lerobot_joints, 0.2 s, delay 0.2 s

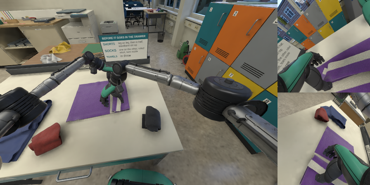R joints 88 -2 -85 67 94 -67 -38, 465 181 822, 3 -15 -99, -22 96 -15, 72, tips 15 4 124, 21 90 125, 4 91 125, -13 91 122, -27 89 109. L joints 76 39 -59 58 102 -65 -59, 660 216 821, 5 -10 -99, -44 89 -12, 72, tips 15 -3 124, 21 -90 125, 4 -90 125, -13 -91 121, -28 -91 108. Torso joints 188. Base. Head 6 36. Camera 171 9 1233, 68 8 -73, 10 -100 -2
{"right_j1.pos": 88.5, "right_j2.pos": -2.0, "right_j3.pos": -85.2, "right_j4.pos": 66.8, "right_j5.pos": 93.7, "right_j6.pos": -67.0, "right_j7.pos": -38.2, "right_grip.pos": 75, "right_thumb_x.pos": 15.0, "right_thumb_y.pos": 3.6, "right_thumb_z.pos": 124.3, "right_index_x.pos": 20.8, "right_index_y.pos": 90.1, "right_index_z.pos": 125.1, "right_middle_x.pos": 4.3, "right_middle_y.pos": 90.6, "right_middle_z.pos": 125.3, "right_ring_x.pos": -12.7, "right_ring_y.pos": 90.9, "right_ring_z.pos": 121.8, "right_little_x.pos": -26.7, "right_little_y.pos": 88.7, "right_little_z.pos": 109.3, "left_j1.pos": 75.5, "left_j2.pos": 38.9, "left_j3.pos": -58.9, "left_j4.pos": 58.0, "left_j5.pos": 101.8, "left_j6.pos": -64.7, "left_j7.pos": -58.7, "left_grip.pos": 75, "left_thumb_x.pos": 15.0, "left_thumb_y.pos": -3.2, "left_thumb_z.pos": 124.3, "left_index_x.pos": 20.7, "left_index_y.pos": -90.4, "left_index_z.pos": 125.2, "left_middle_x.pos": 4.0, "left_middle_y.pos": -90.2, "left_middle_z.pos": 125.2, "left_ring_x.pos": -12.6, "left_ring_y.pos": -90.7, "left_ring_z.pos": 121.4, "left_little_x.pos": -27.6, "left_little_y.pos": -91.3, "left_little_z.pos": 108.5, "t1.pos": 188.0, "forward.pos": 0.0, "left.pos": 0.0, "turn_left.pos": 0.0, "pan.pos": 5.7, "tilt.pos": 35.5}

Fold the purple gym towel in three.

{"right_j1.pos": 84.2, "right_j2.pos": 4.1, "right_j3.pos": -81.8, "right_j4.pos": 70.4, "right_j5.pos": 97.5, "right_j6.pos": -60.1, "right_j7.pos": -43.4, "right_grip.pos": 75, "right_thumb_x.pos": 15.0, "right_thumb_y.pos": 3.7, "right_thumb_z.pos": 124.3, "right_index_x.pos": 21.1, "right_index_y.pos": 90.8, "right_index_z.pos": 124.9, "right_middle_x.pos": 4.4, "right_middle_y.pos": 90.8, "right_middle_z.pos": 125.3, "right_ring_x.pos": -12.8, "right_ring_y.pos": 90.9, "right_ring_z.pos": 121.7, "right_little_x.pos": -27.9, "right_little_y.pos": 91.5, "right_little_z.pos": 108.2, "left_j1.pos": 79.9, "left_j2.pos": 38.8, "left_j3.pos": -65.6, "left_j4.pos": 62.3, "left_j5.pos": 95.8, "left_j6.pos": -67.5, "left_j7.pos": -49.7, "left_grip.pos": 75, "left_thumb_x.pos": 14.8, "left_thumb_y.pos": -2.8, "left_thumb_z.pos": 124.3, "left_index_x.pos": 20.5, "left_index_y.pos": -90.7, "left_index_z.pos": 125.0, "left_middle_x.pos": 3.9, "left_middle_y.pos": -90.3, "left_middle_z.pos": 125.2, "left_ring_x.pos": -12.5, "left_ring_y.pos": -90.7, "left_ring_z.pos": 121.4, "left_little_x.pos": -27.8, "left_little_y.pos": -92.7, "left_little_z.pos": 108.4, "t1.pos": 188.0, "forward.pos": 0.1, "left.pos": 0.0, "turn_left.pos": 0.0, "pan.pos": 5.5, "tilt.pos": 35.6}
